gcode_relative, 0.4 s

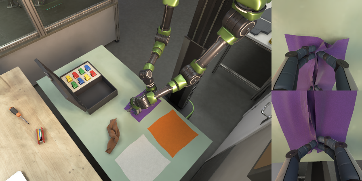R 403 -9 867, 1 0 -100, 5 -100 0, 0, tips 0 -8 144, 12 9 146, -12 9 145. L 574 3 866, 0 0 -100, 5 -100 0, 3, tips 0 10 144, 12 -10 145, -12 -10 145. Base. Camera 1015 444 2084, -39 -39 -83, -74 67 3

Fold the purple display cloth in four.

T1 G91 G1 X-0.2 Y1.4 Z25.7 A0.0 B0.0 C0.0 S0.0
T2 G91 G1 X-0.8 Y2.0 Z26.3 A0.0 B0.0 C0.0 S1.3
T2 M100 (index) 0.0 1.3 -0.1
